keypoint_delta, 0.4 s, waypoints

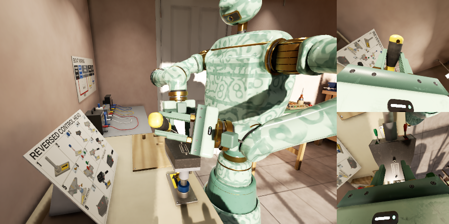R 41 242 554, 4 98 -21, 98 0 21, 44. L -16 133 362, -98 -15 13, 20 -85 49, 33. Base. Camera 455, 0 28 96, 100 1 0

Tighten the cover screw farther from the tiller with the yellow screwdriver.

R500500500 L493508474592468613550412617 B500500500
